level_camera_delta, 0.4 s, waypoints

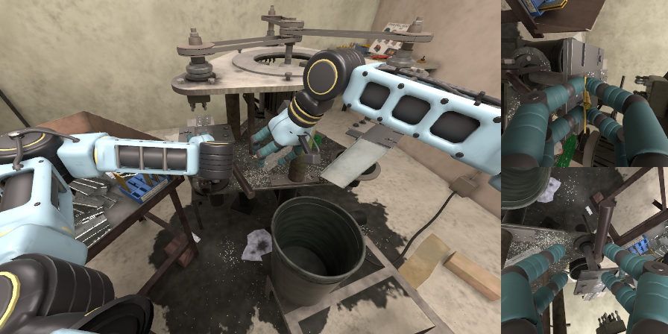R 45 278 368, -35 89 29, -89 -21 -41, 39, tips 19 -28 131, 19 28 131, -19 28 131, -19 -28 131. L -156 330 476, -41 43 81, -15 -90 41, 0, tips 18 6 130, 19 -5 130, -19 -6 130, -19 6 130. Base. Head 29 40. Camera 575, 0 65 76, 100 0 0

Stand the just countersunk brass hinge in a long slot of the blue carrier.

R499500500500500500501t500500500i500501500m500500500r500500500 L406455479450530511500t500481489i500527481m500526482r500473483 B500500500 E500500
